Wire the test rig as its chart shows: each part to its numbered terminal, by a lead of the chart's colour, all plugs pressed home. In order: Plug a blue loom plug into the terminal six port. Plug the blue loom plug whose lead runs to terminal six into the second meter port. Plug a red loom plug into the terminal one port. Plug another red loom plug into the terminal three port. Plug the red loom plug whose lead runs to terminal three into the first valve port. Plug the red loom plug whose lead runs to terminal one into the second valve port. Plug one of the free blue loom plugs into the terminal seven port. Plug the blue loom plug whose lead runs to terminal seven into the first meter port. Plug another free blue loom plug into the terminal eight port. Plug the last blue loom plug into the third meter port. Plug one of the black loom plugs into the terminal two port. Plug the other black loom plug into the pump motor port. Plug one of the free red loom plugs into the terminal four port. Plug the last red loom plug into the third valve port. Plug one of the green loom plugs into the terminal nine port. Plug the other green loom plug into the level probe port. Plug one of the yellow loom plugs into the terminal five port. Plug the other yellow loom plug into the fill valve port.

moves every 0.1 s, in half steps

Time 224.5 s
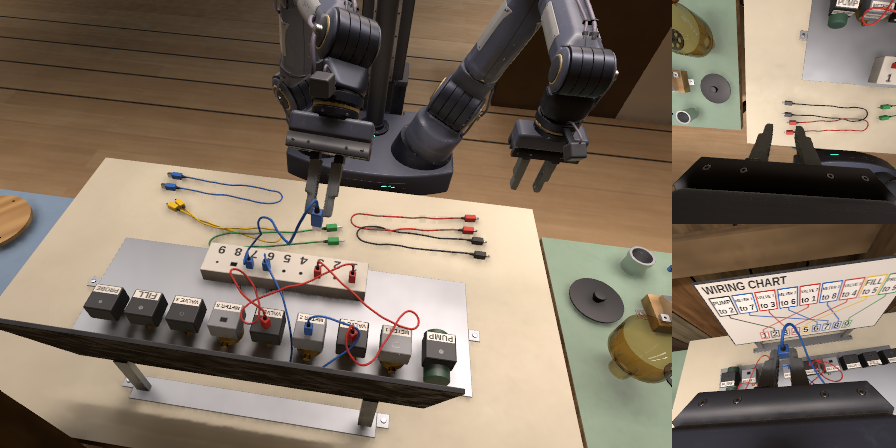C549 R496611346485571431402499520014e484574464 L590637395500600500401500514031e602570473

R534606416490490501500
R543606438493490498500
R558610465
R568616485500496500500
R576616502503498500500
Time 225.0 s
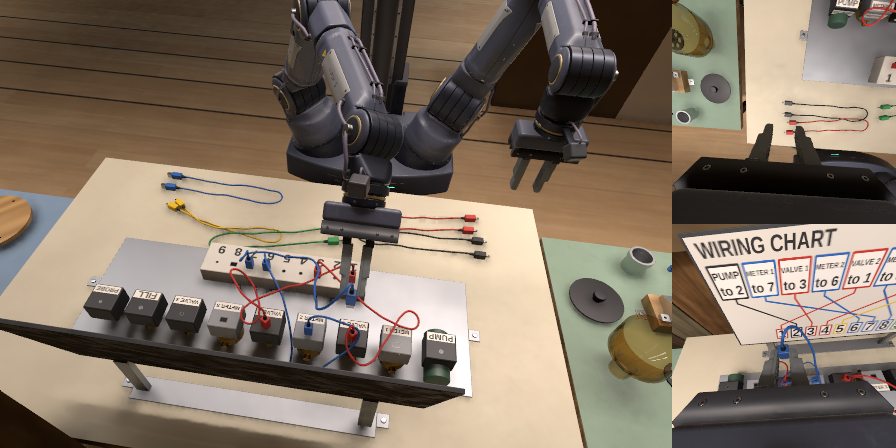C549 R510638334489569428401499514014e494583452 L590637395500600500401500514031e602570473

R579618511
R575610512503500500500
R566600512503500500500
R553586510
R544570508501500499500
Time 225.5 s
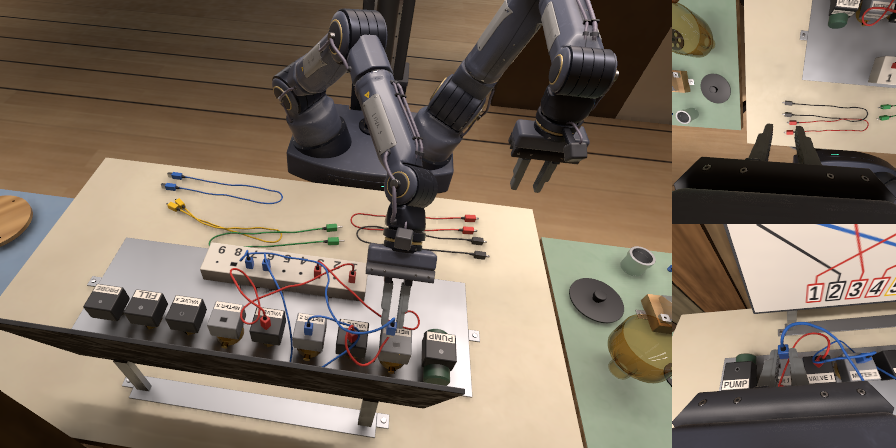C549 R526662336489570430401499514014e510592447 L591637395500600500401500514031e602570473

R525546506
R515526505
R506512503
R503506503
hold
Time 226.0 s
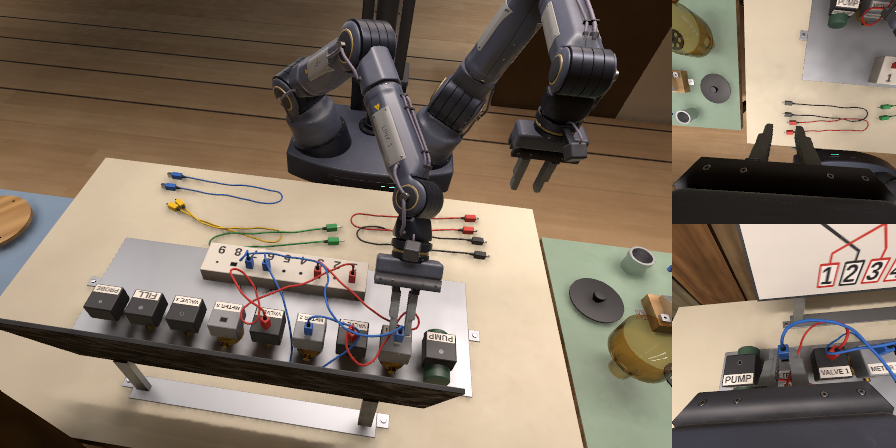C549 R531670337490571430401500514014e515596446 L591637395500600500401500514031e602570473

hold
R499498501
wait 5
R497498503
hold
hold
hold
R499500501
R499504501
R497510503
R497510503
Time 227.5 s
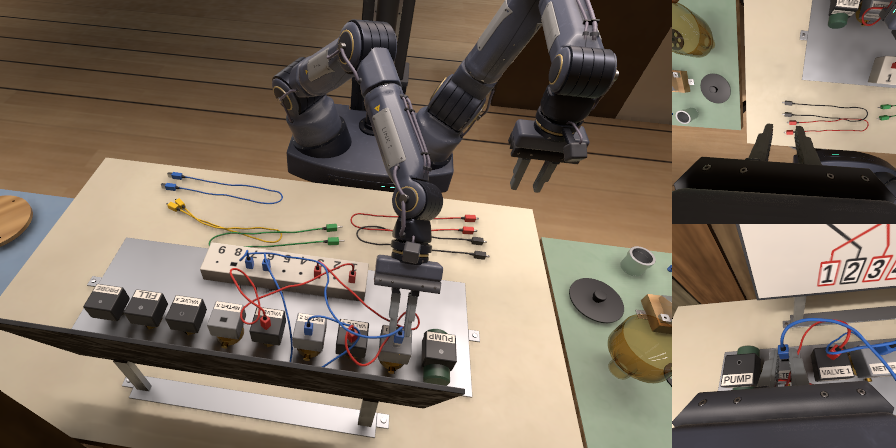C549 R531671337490571430401500514014e515597446 L591637395500600500401500514031e602570473

R499510501
R500510503
R497512503
R497510503
R497512503
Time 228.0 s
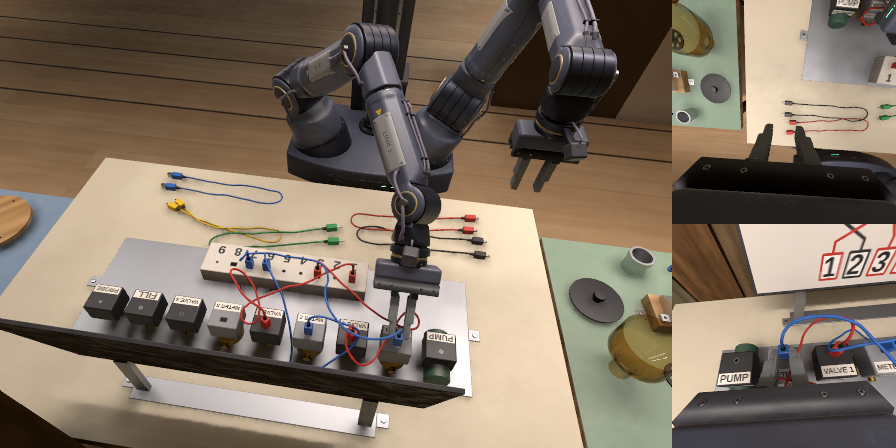C549 R531674337490570430401500514014e516598446 L591637395500600500401500514031e602570473

R497516503
R497518503
R497518503
R497522503
R497526503
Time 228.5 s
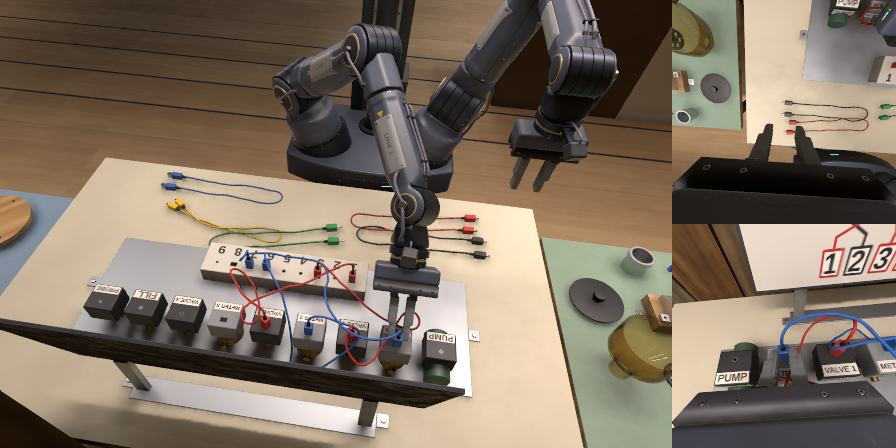C549 R531675337490569429401500514014e518599446 L591637396500600500401500514031e602570472

R499528501
R497526503
R496532501
R496536501
R499500499500500500500
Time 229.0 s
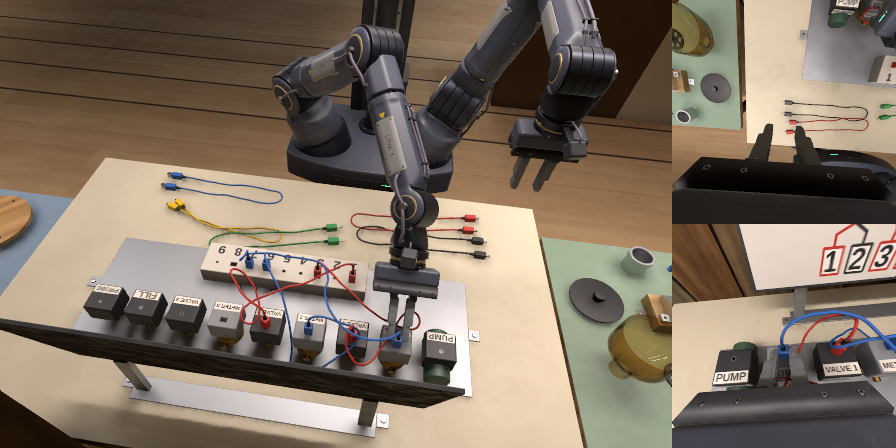C549 R531676337490568428401500514014e519600446 L591637396500600500401500514031e602570472

R497500500504500499500
hold
hold
hold
hold
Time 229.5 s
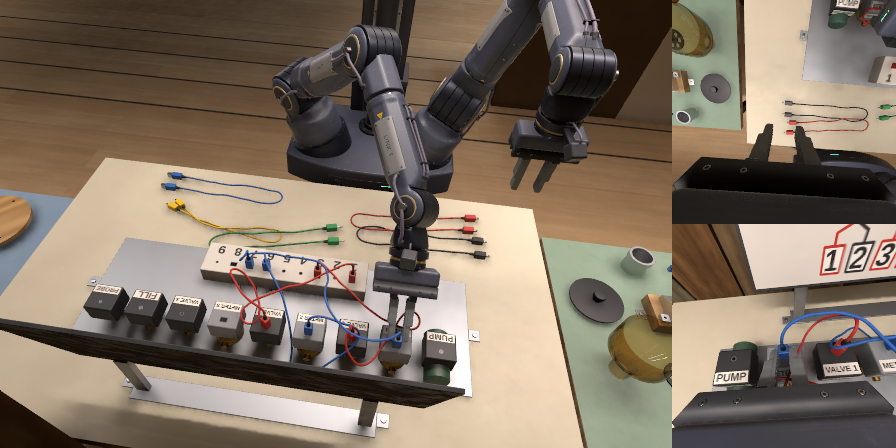C549 R531676337490570429401500514014e518599446 L591637395500600500401500514031e602570473

R499498501
hold
hold
hold
R499498501500500500517
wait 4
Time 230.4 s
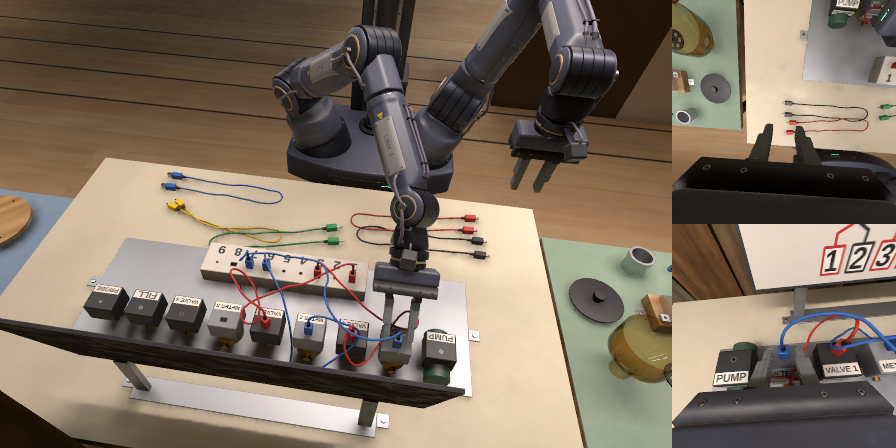C549 R531676337490570429401500514031e517599446 L591637395500600500401500514031e602570473

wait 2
R498492507504500499500
R498482516508498500500
R494466522516494499500
R489454532523490498500
R473450542530482497500
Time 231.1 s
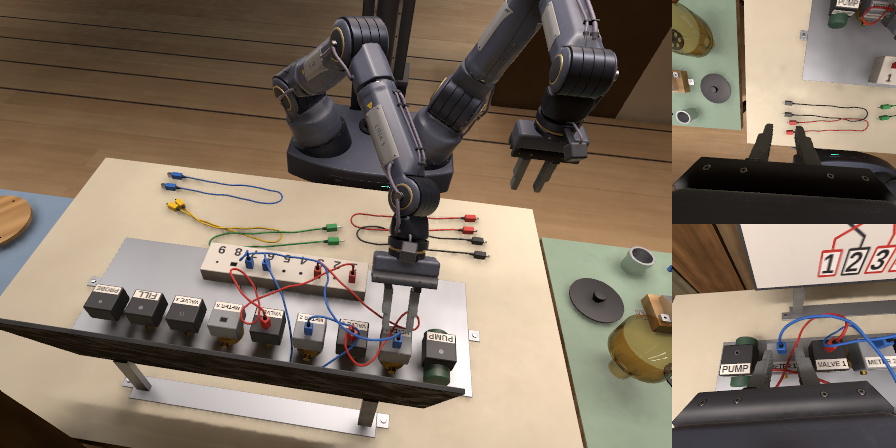C549 R530671341493577436401499511031e509593446 L591637395500600500401500514031e602570473

R459454555535476497500
R437468567537470498500
R425482575533468500500
R411496584530470502500
R404504590528470504500
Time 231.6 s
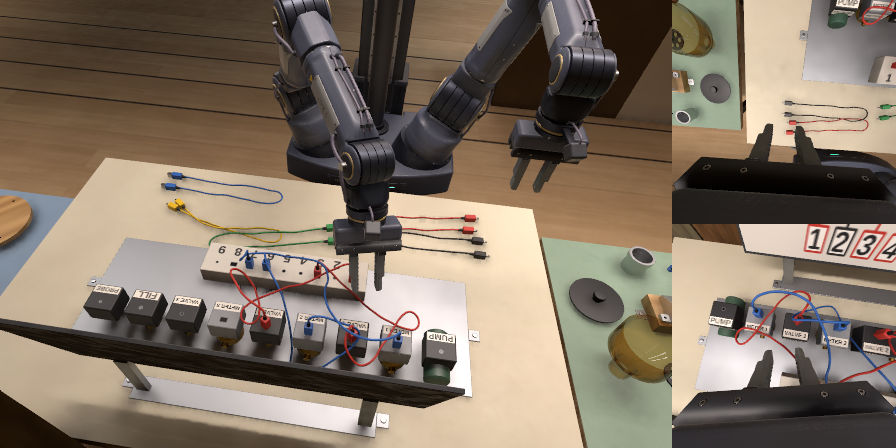C549 R514664357506592460401500486031e483583449 L591637395500600500401500514031e602570473

R398510593530472505500
R398510593528472507500
R399510592527472508500
R401510590527472508500
R398510593527472511500
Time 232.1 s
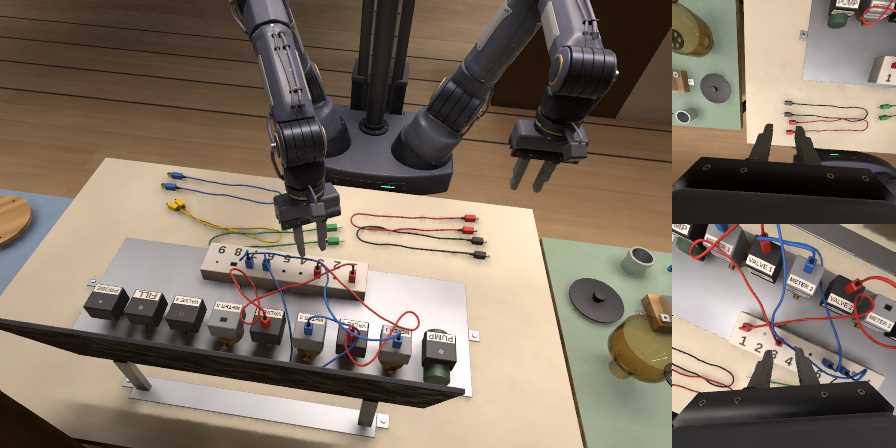C549 R489666380507599485408500461031e464578459 L590637395500600500401500514031e602570473

R401510590525472512500
R398508593525470515500
R399510592525472515500
R399510592524472516500
R401510590524472516500
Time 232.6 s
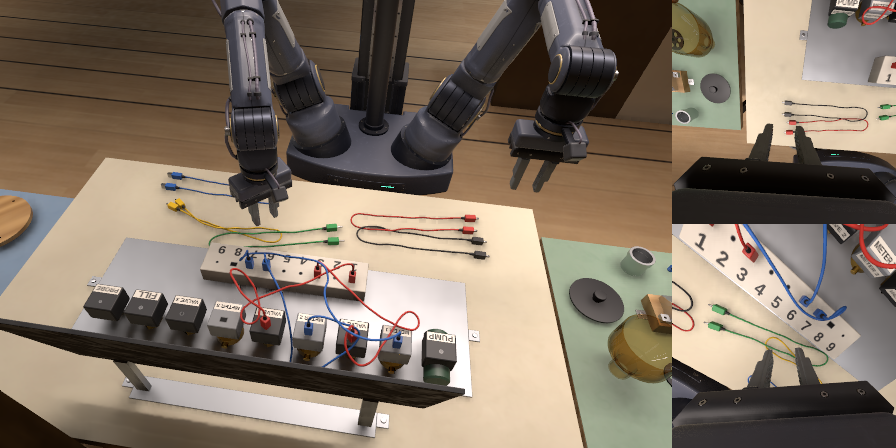C549 R463668403496600506420500440031e455575469 L590637395500600500401500514031e602570473

R401508590522472518500
R401508590521472519500
R401508590519472520500
R401508590519470520500
R401508590518470522500
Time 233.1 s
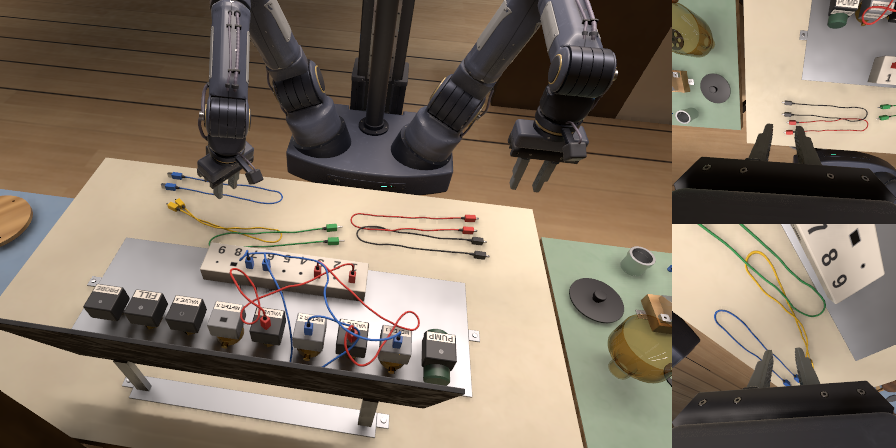C549 R441670423479596518436501423031e451573480 L590637395500600500401500514031e602570473

R401510590516472523500
R402510589513472523500
R405510586512472524500
R408514583512470527500
R413520579512466530500
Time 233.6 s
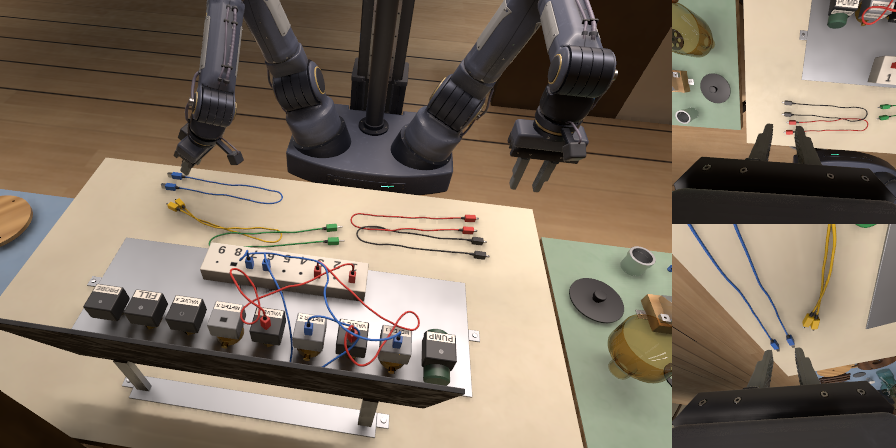C549 R413674447453585522460501408031e449572492 L590637395500600500401500514031e602570473

R426526570512466530500
R440528556509470527500
R459524538505476523500
R477518525501484516500
R490510512500490508500
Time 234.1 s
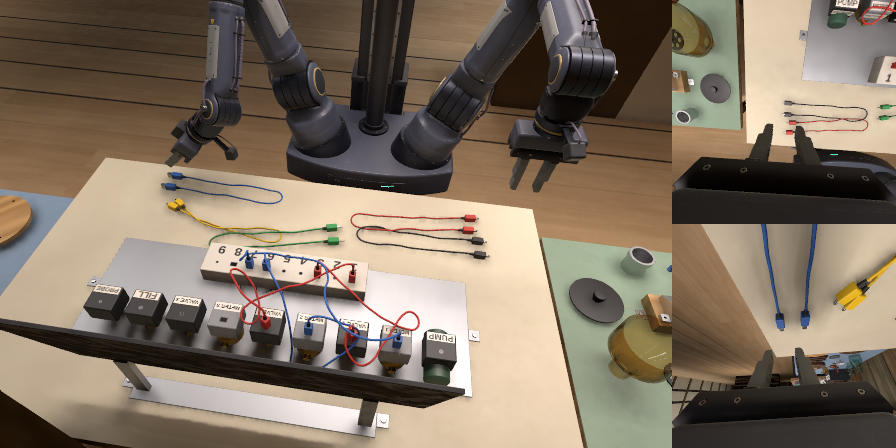C549 R399680460432572513482501402031e448572493 L590637395500600500401500514031e602570472

R497506506501494504500
R498504504
hold
hold
R500498503499500501500
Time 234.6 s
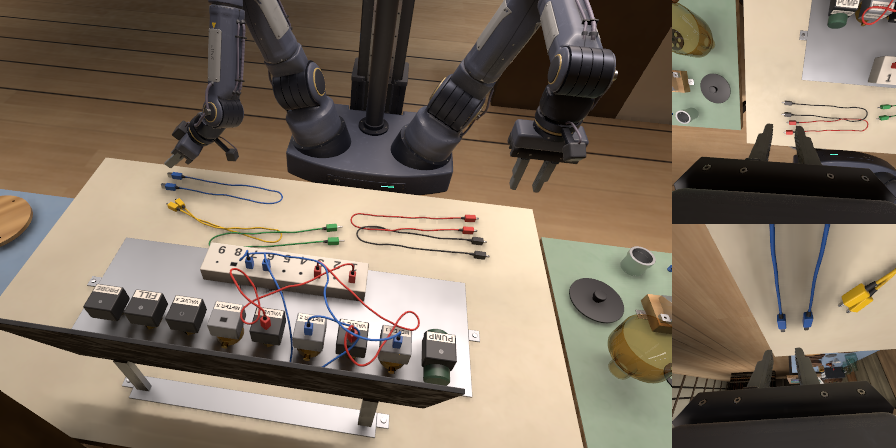C549 R399681460430571512485502401031e448572492 L590637395500600500401500514031e602570472

hold
hold
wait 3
R501500501
hold
hold
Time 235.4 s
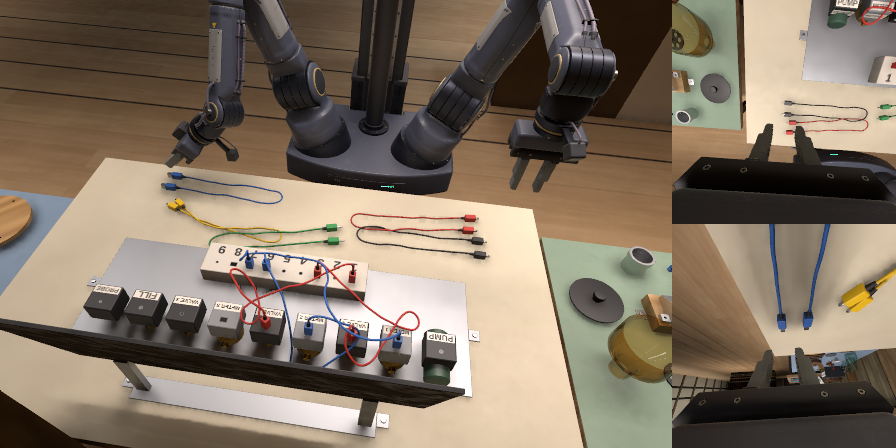C549 R399681460430570512485501401031e448572492 L590637395500600500401500514031e602570472

R501498501
hold
R501502501
R503516503
R503534503499500499500
R503552503
R503556503
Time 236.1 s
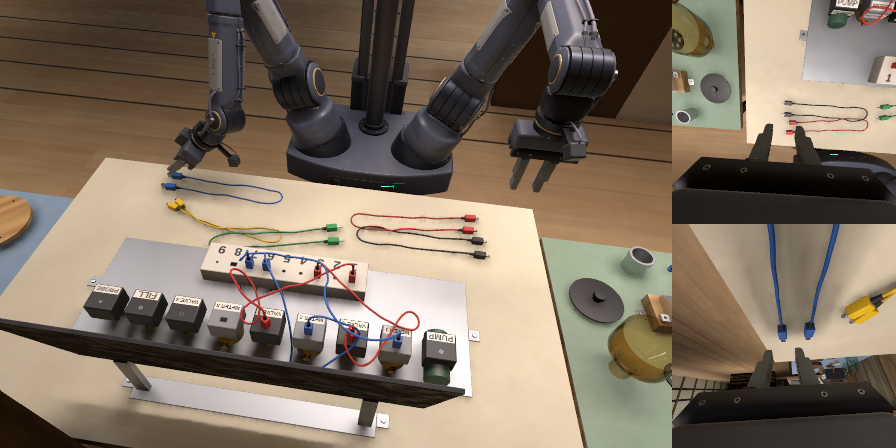C549 R399686460430571511485501401031e446574484 L590637395500600500401500514031e602570472

R503544503499500499500
R503526503
R501512501
hold
hold
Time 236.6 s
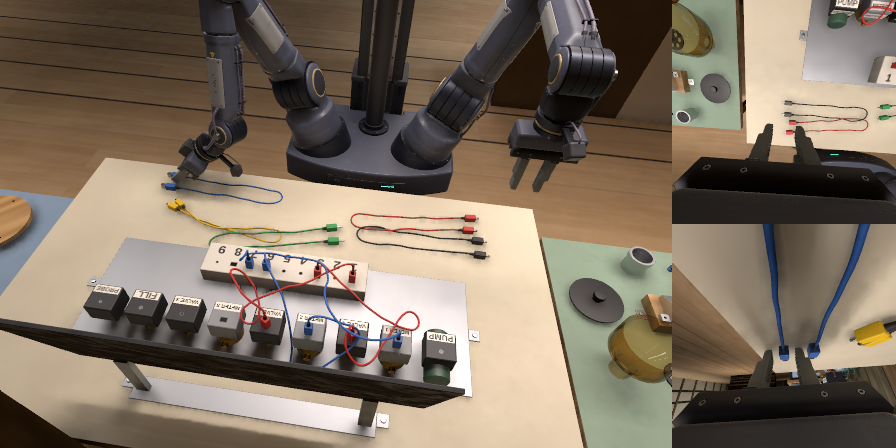C549 R399694460431571511485500401031e443578475 L590637395500600500401500514031e602570473

R501498501500500500469
hold
hold
hold
hold
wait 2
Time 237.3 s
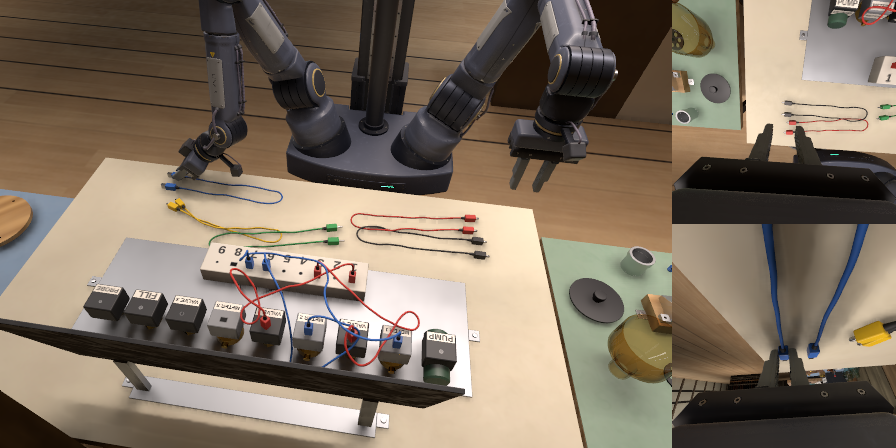C549 R400694460431571511485500401013e443577476 L590637395500600500401500514031e602570473

hold
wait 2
R501488499499500496500
R504474496499500490500
R509454486496500481500
R516444471495502472500
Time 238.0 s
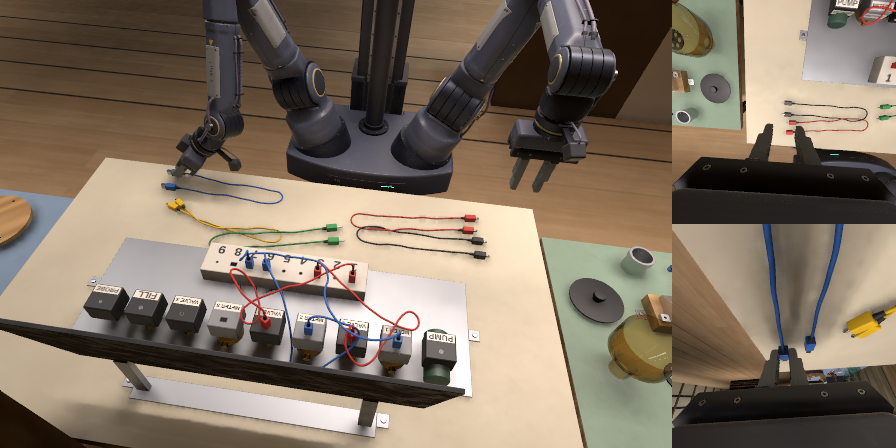C549 R400690459435576511485501401013e446574485 L590637395500600500401500514031e602570473

R529440449494500462500
R543442429493500452500
R557450411490500446500
R567456393489500439500
R572462386489498436500
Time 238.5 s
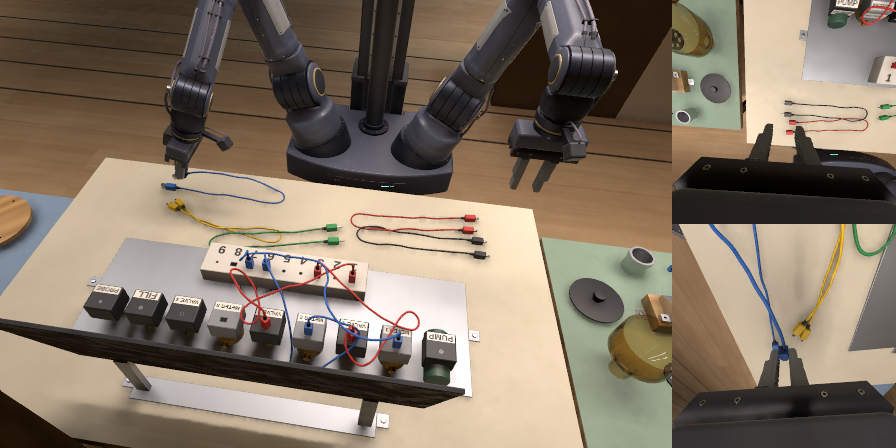C549 R412676440472596505484500401013e448572495 L590637395500600500401500514031e602570472

R574464383489498436500
R577468384489498436500
R579474382491500435500
R577480381491500435500
R577488381489500436500
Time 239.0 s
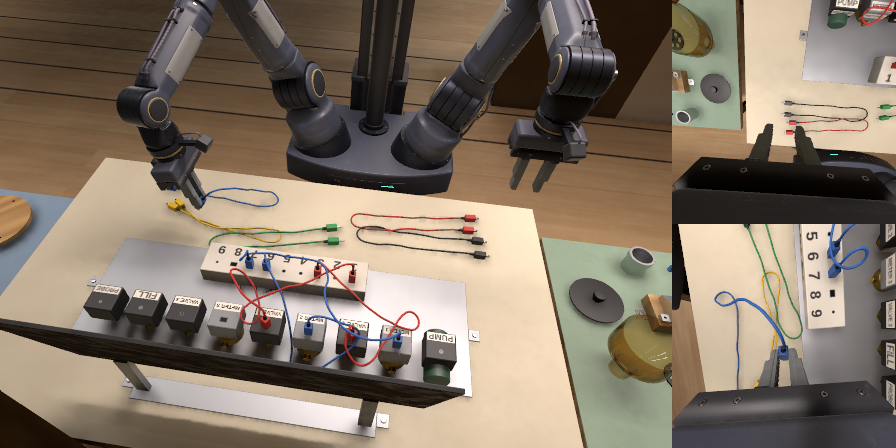C549 R431668409528596496486500401013e442578477 L590637395500600500401500514031e602570473

R574502389491500440500
R567516402492500445500
R553530422494502453500
R539538445495502466500
R522536471496502479500
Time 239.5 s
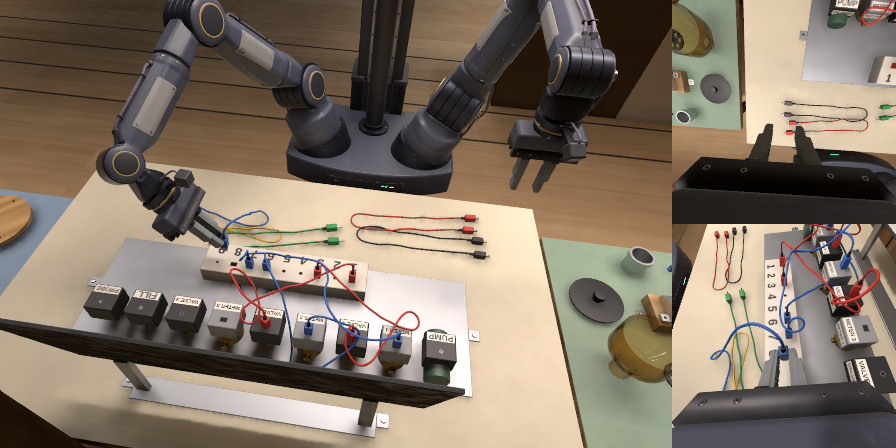C549 R446672385566575490486500401013e433593457 L590637395500600500401500514031e602570473

R512528489499502487500
R504516499
R503510500
R501506501500500500500
R501504501
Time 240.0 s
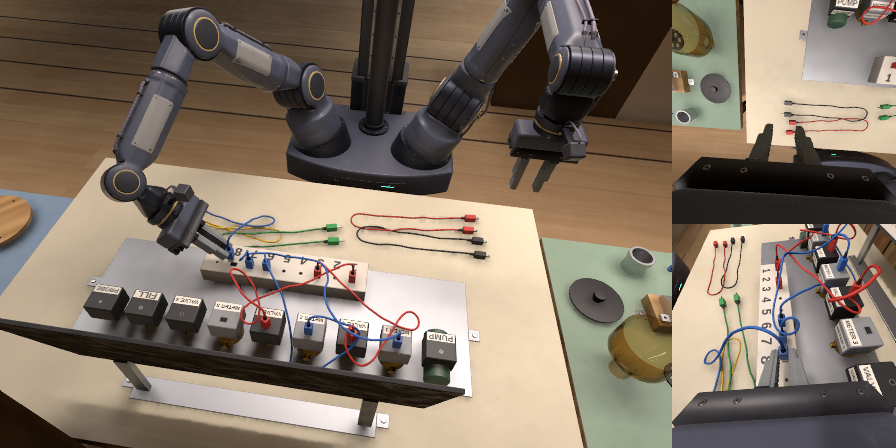C549 R448676384570571489485500401013e431597454 L590637395500600500401500514031e602570473

hold
hold
hold
R501500501
R503504503
R504508502
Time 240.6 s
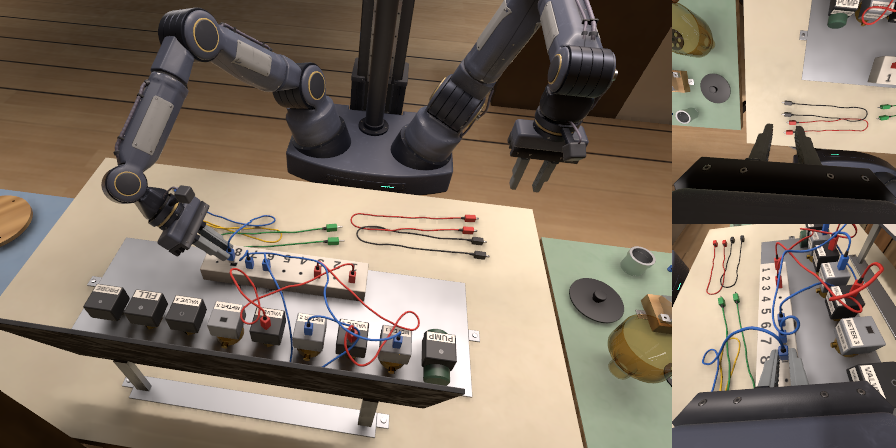C549 R448677383570571489485500401013e431597454 L590637395500600500401500514031e602570473

R504510502
R503510503
R501510501
R501510501
R501512501
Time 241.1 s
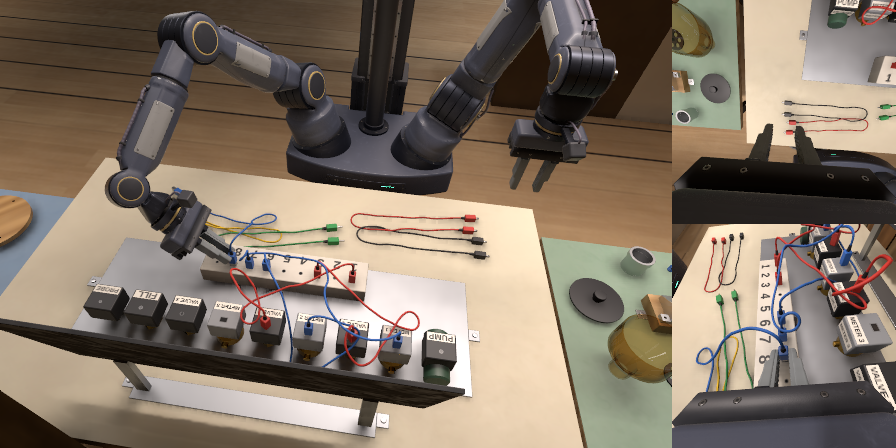C549 R449680383570571490485500401013e431599453 L590637395500600500401500514031e602570473

R501514501
R501516501
R501514501
R501518501
R501522501
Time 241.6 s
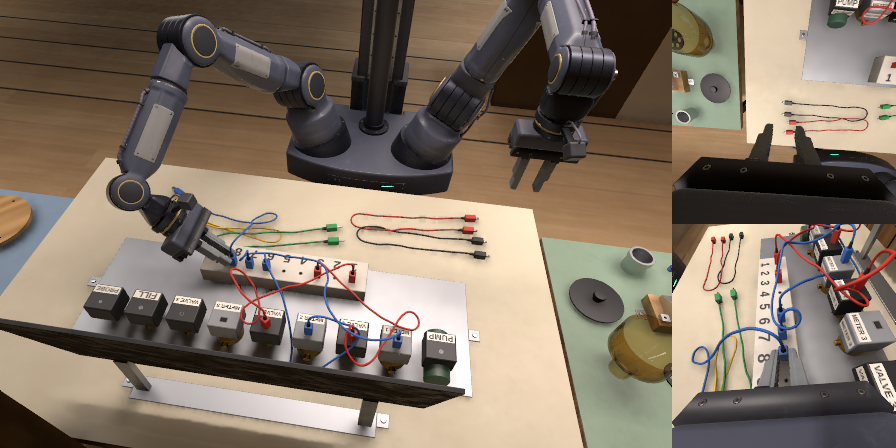C549 R449681384571570489485500401013e430600453 L590637396500600500401500514031e602570473

R501524501
R501522501
R501528501
R501532501
R500500500501500501500
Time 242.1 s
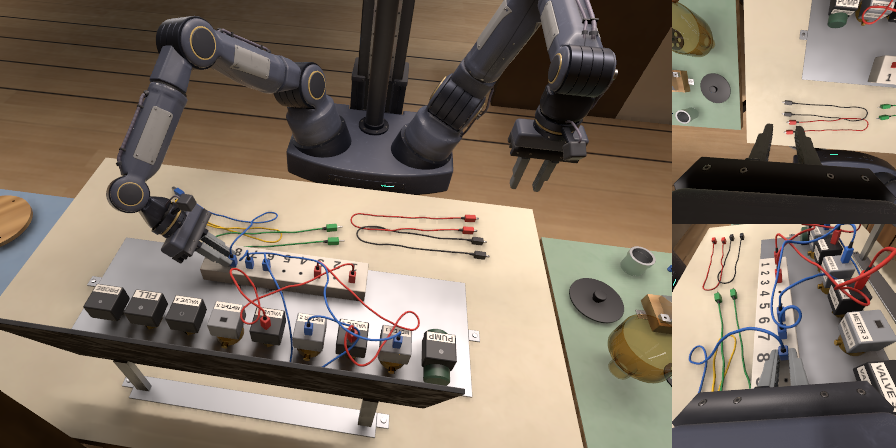C549 R449682384572569489486499401013e429601452 L590637396500600500401500514031e602570472

hold
hold
R501500501
hold
hold
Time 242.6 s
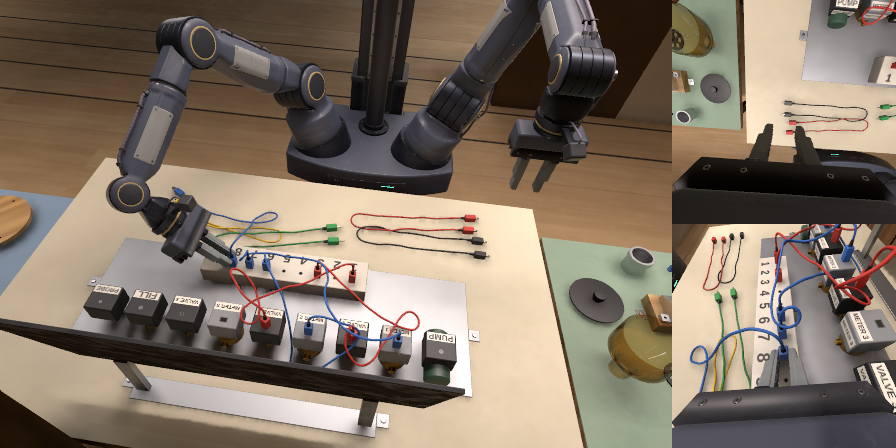C549 R449682383571570490486500401013e430601453 L590637395500600500401500514031e602570473

R501500501500500503518
hold
hold
hold
hold
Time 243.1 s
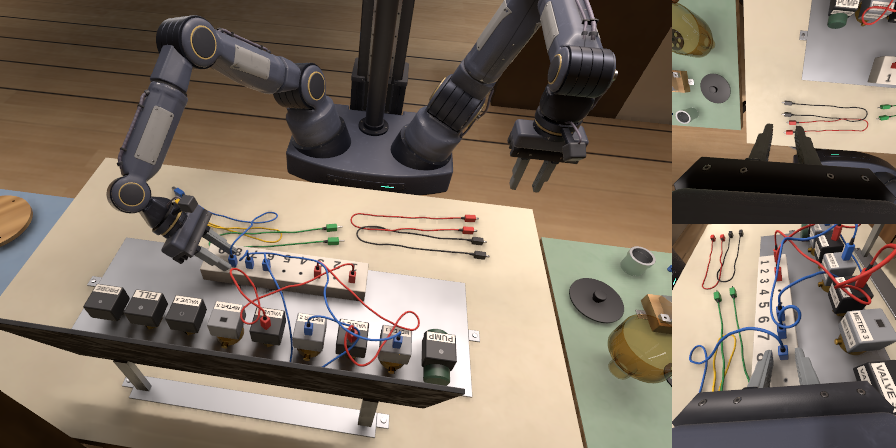C549 R449682383570570490486500401031e430600453 L590637395500600500401500514031e602570473

hold
R497492503500500503500
R493480504501500507500
R488460508501500516500
R487440515503500527500
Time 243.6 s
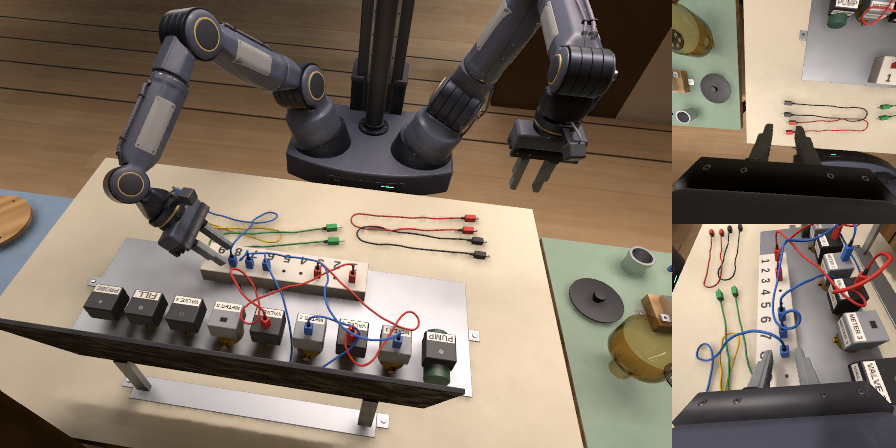C549 R447679384567574490486500401031e432597454 L590637395500600500401500514031e602570473

R492424524506500541500
R506416530508500553500
R515416533510500557500
R517422533508500555500
R515440527507500545500
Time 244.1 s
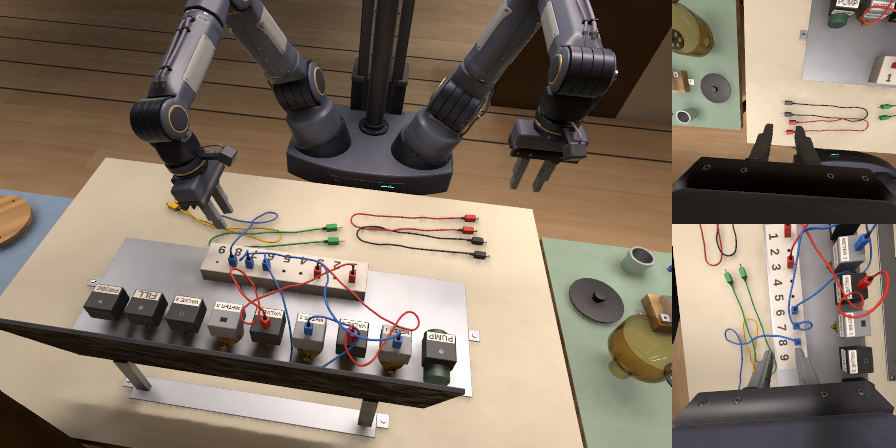C549 R449657392525597496485499401031e447579467 L590637395500600500401500514031e602570473

R512458519506500533500
R508476512505500520500
hold
hold
hold
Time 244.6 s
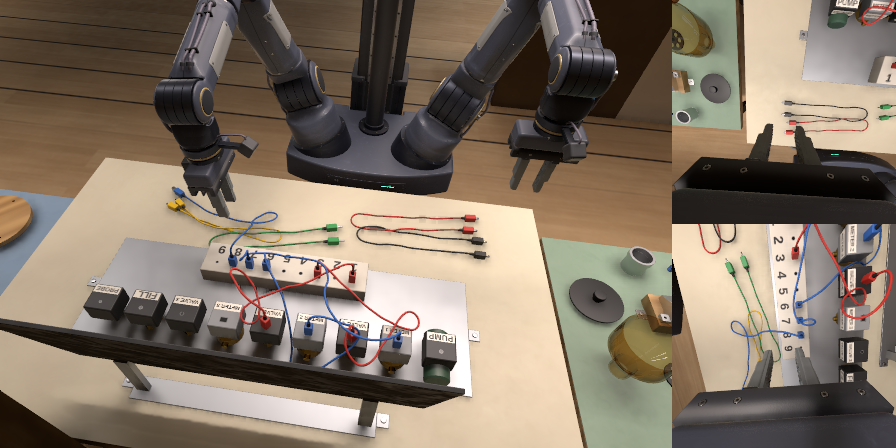C549 R450653393513599498485500401031e451576470 L590637395500600500401500514031e602570473

B500496500
B500485500
B500469500
B500454500
B500446500
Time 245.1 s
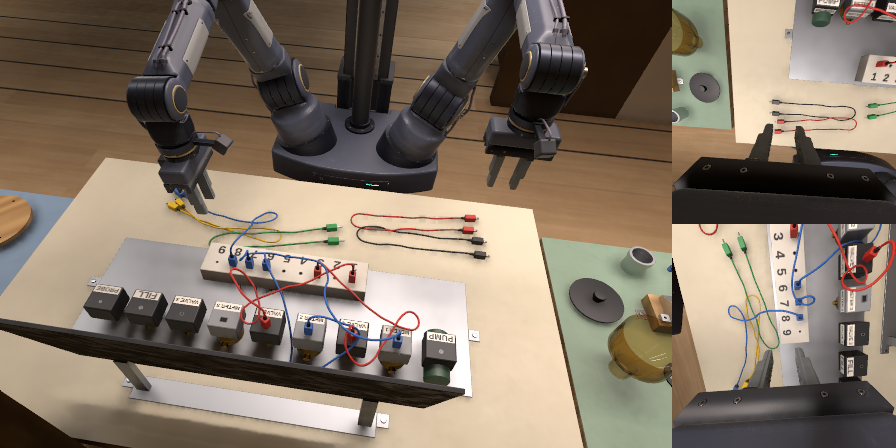C549 R436653395513599498485500401031e440576472 L577637397500600500401500514031e591570474

B500443500
B500447500
B500457500
B500471501
hold
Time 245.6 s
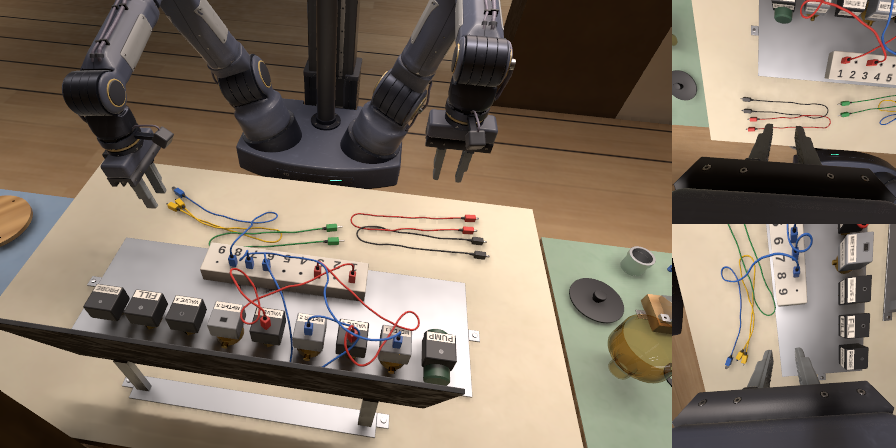C549 R414653398514599498485500401031e416576475 L555637401501600500401501514031e567570478

hold
hold
hold
hold
hold
